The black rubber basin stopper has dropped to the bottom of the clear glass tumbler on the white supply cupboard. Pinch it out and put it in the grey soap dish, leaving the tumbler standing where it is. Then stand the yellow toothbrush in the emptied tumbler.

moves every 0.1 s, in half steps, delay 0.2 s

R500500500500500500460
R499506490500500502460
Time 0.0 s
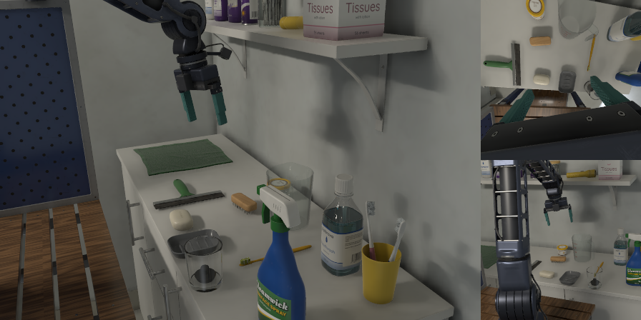C520 R476576517517599499565488425110e368465461

R499516473500500502460
R499534447500500506460
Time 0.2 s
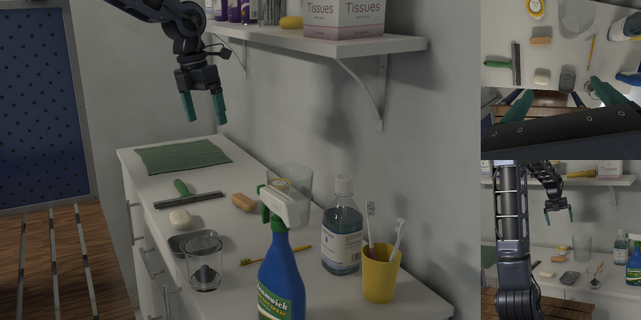C520 R476576517517599499565488425109e368465461

R496550420500500508460
R498562402501500510460
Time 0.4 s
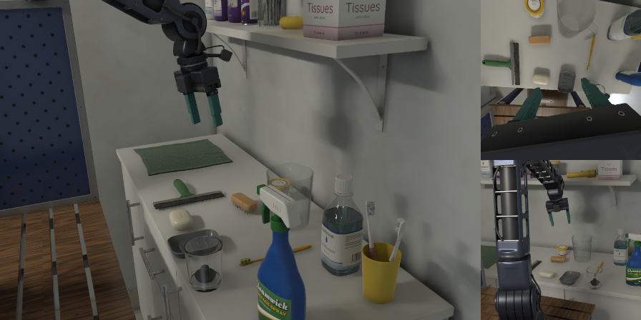C520 R476578515516599499565489425070e368465461

R497568389501498510461
R498572385501498512500
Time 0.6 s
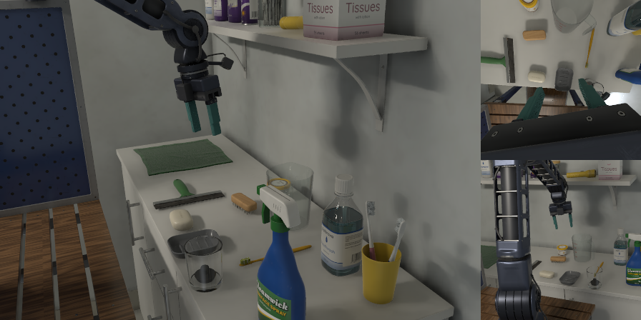C520 R475582508513599499565491425056e368465460

R497574383501498512500
R495576384501500512500
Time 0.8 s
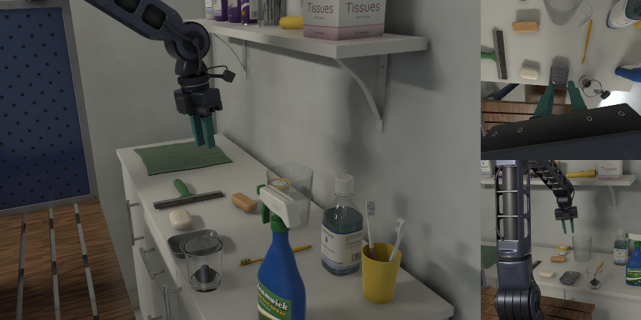C520 R475588499510599499566493425028e369465458

R496576386499500513500
R496578387499500511500
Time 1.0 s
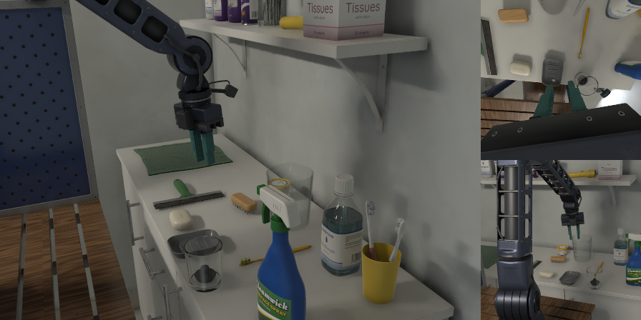C520 R475594490507600500566495425028e371465457

R497584391500500508500
R498588403500500506500
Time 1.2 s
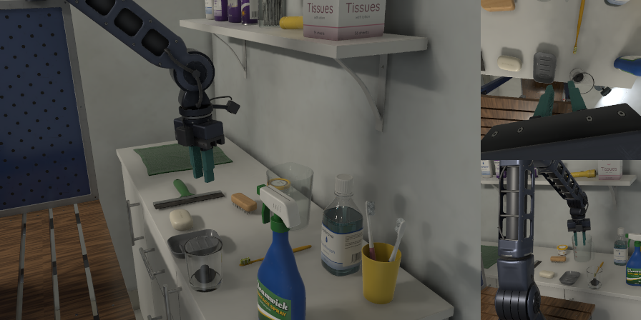C520 R474600480503600500566498425028e374466457

R498590420e558520510
R500578442
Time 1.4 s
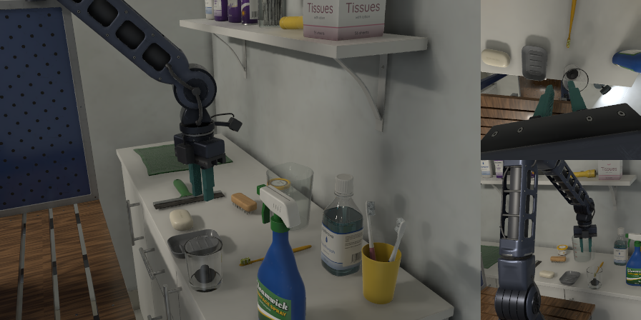C520 R474607471501600500566499425028e378467456

R499562463
R499538480
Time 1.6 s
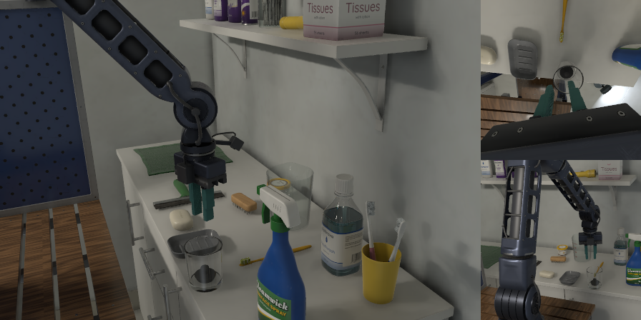C520 R474614465500600500566500425028e383468456

R500518492
hold
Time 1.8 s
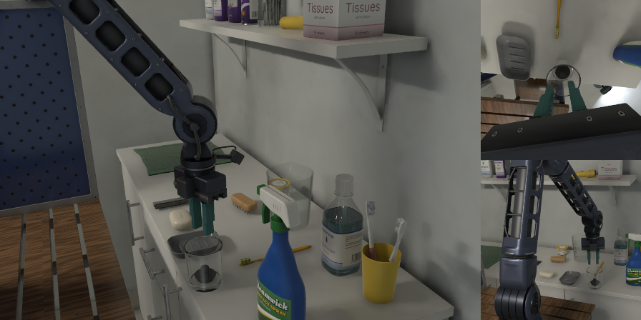C520 R474620462500600500566500425028e387470458

hold
hold
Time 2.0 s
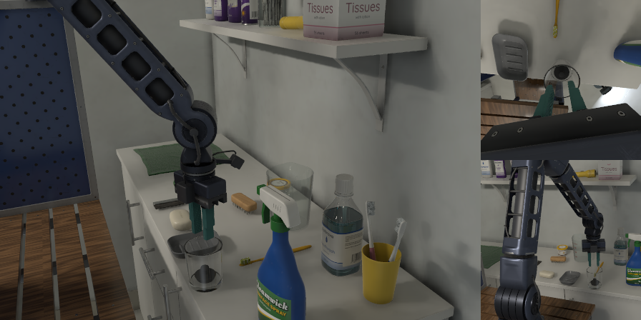C520 R474621461500600500566500425028e389470458

R500524498
R499548496
R499578496
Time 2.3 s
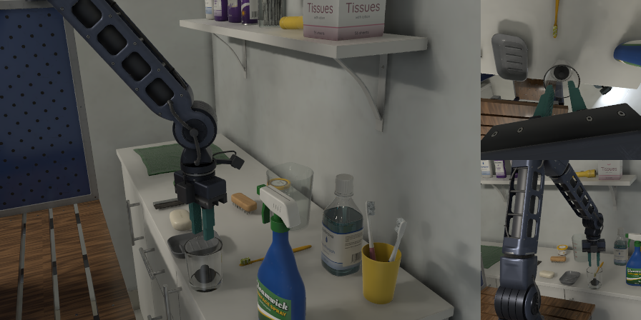C520 R474621461500600500566500425028e389470458

R499588496
R500584498
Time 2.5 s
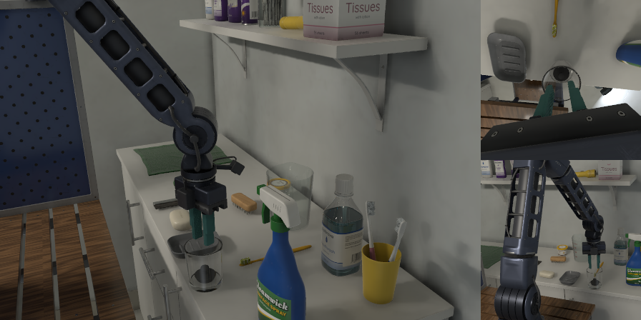C520 R474625461500600500566500425028e391471458

R500570500
R498552500
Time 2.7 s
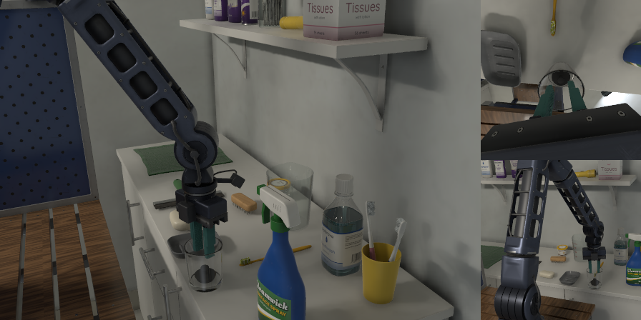C520 R474633461500600500566500425028e396474460

R498540500
R500524500
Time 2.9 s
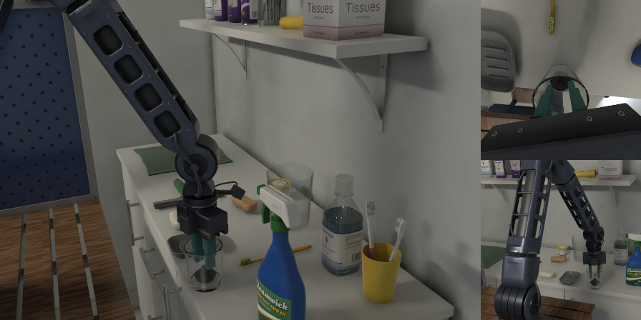C520 R474640461500600500566500425028e403477462

hold
hold
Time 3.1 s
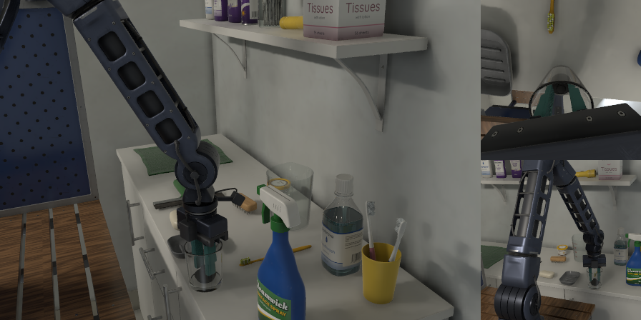C520 R474642461500600500566500425028e404478462

hold
R500500500502500500472
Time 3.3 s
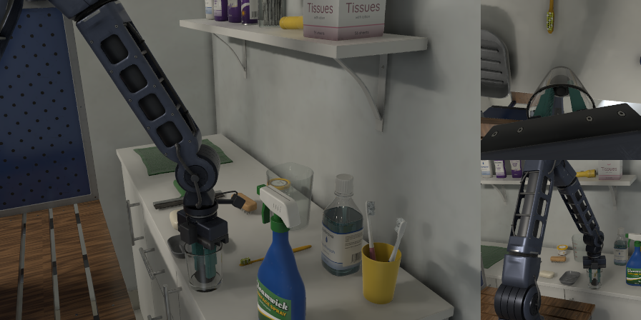C520 R474643461500600500566500425028e406479462

hold
hold
hold
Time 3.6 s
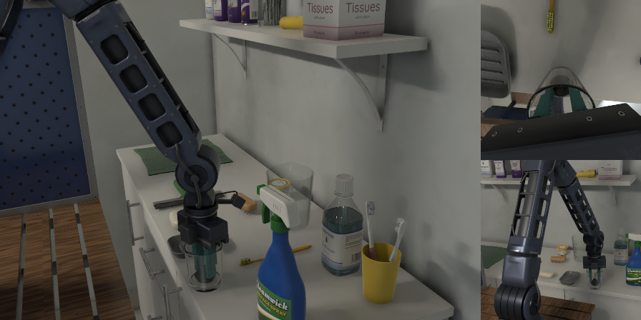C520 R474643461500600500566500425028e406479462

hold
hold
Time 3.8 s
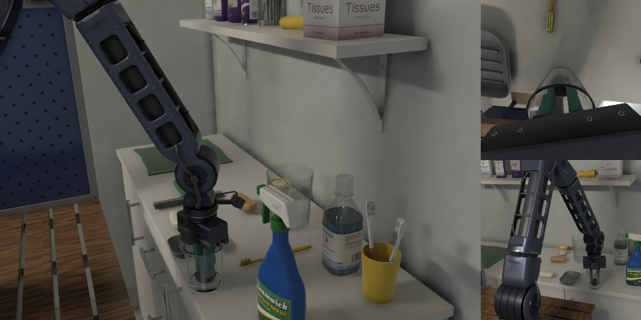C520 R474643461500600500566500425017e406479461

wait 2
R500476500
R500450500
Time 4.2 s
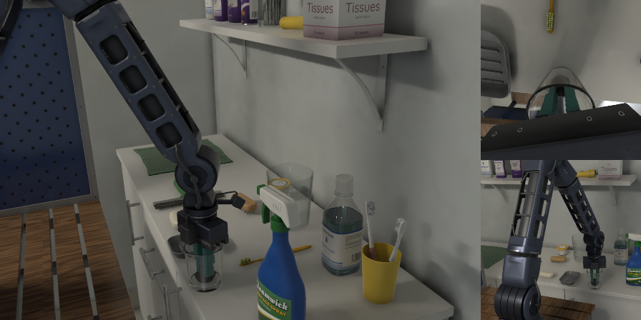C520 R474643461500600500566500425015e406479461

R500412500
R499388502
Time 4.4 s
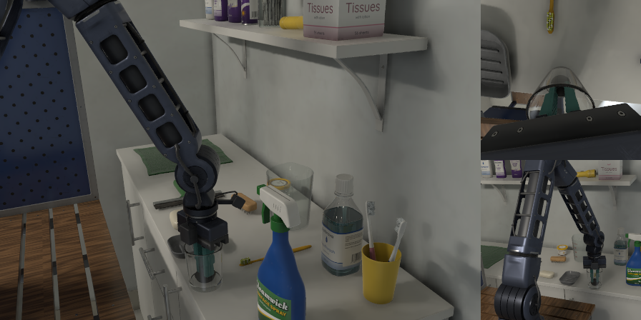C520 R474642461500600500566500425015e406479461

R493378522
R487390549
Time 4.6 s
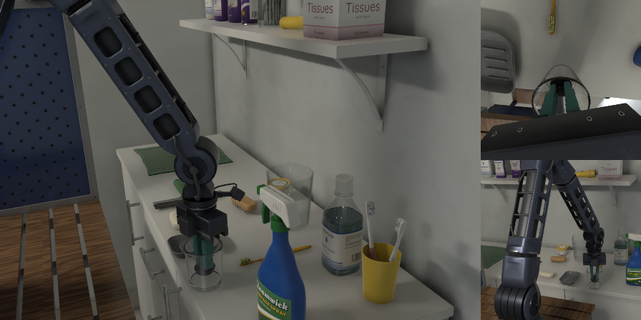C520 R474637461500600501566500425015e401476460

R478436584
R472486610
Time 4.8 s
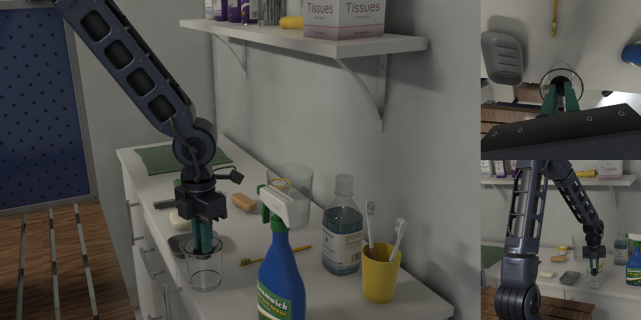C520 R474626461500600501566500425015e393472459

R468534626
R468560626
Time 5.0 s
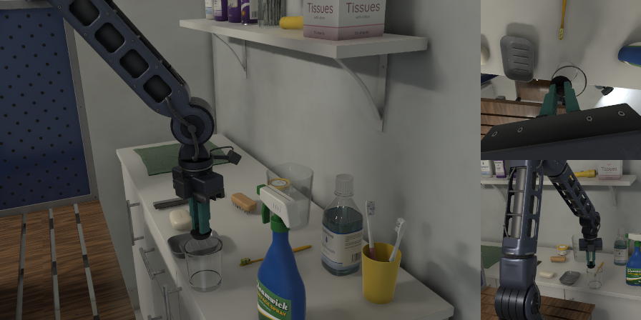C520 R472619467500600500566500425015e386469458

R473576612
R478582592
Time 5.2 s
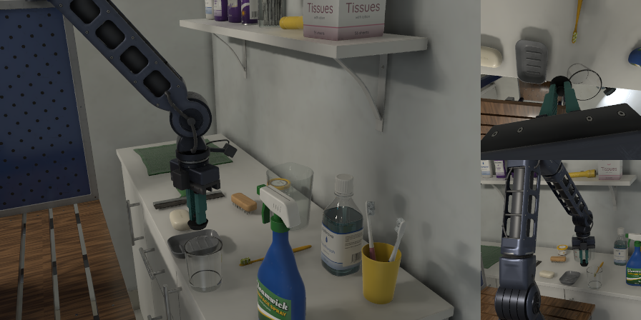C520 R470620477500600500566500425015e386470462

R485572564
R489554540
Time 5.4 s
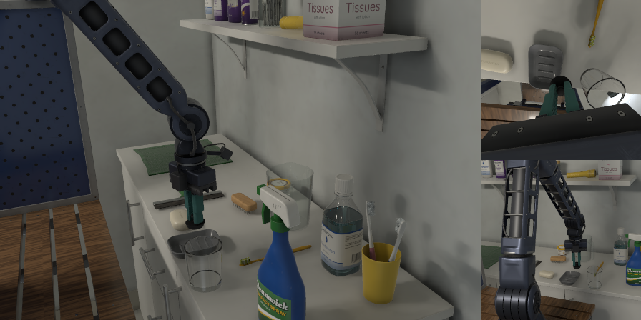C520 R467626487500600500566500425015e389472467

R494530518
hold
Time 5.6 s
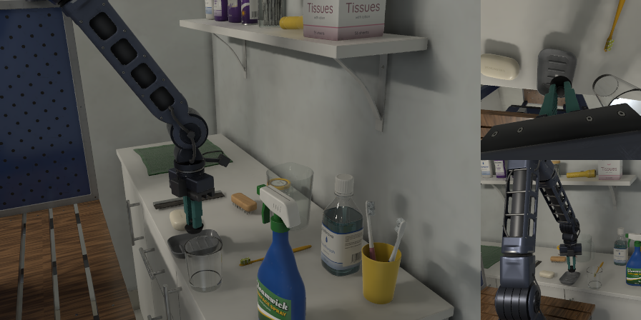C520 R466633493500600500566500425015e393475472

hold
hold
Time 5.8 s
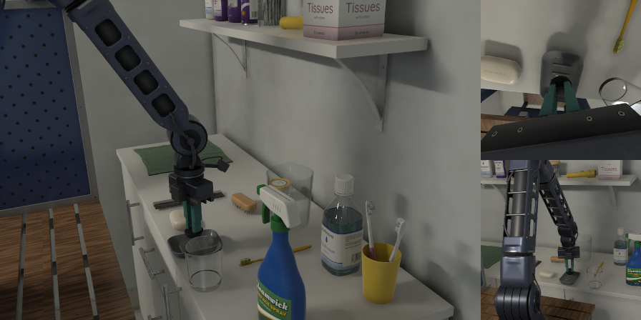C520 R465636495500600500566500425015e395476473

R500516500
R500532500
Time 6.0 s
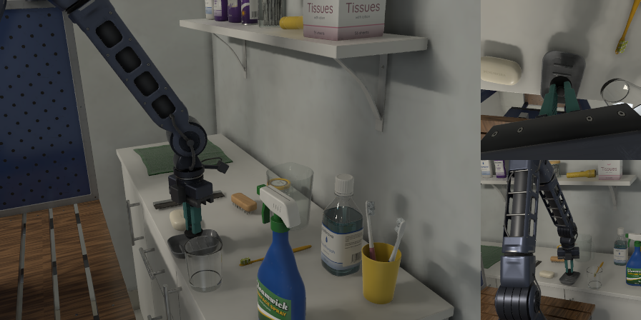C520 R465637496500600500566500425015e395476474

R500542500
R500538500
